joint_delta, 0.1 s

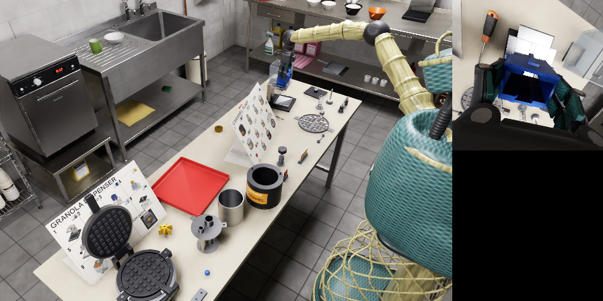R joints 127 36 18 63 -42 -64 -11, 908 -582 1048, 8 -6 -100, 16 -98 7, 76. Torso joints 647. Base. Camera 103 1178 2077, 44 -62 -66, -82 -57 -1

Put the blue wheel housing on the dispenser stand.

R489500507485510485490488 B500500500
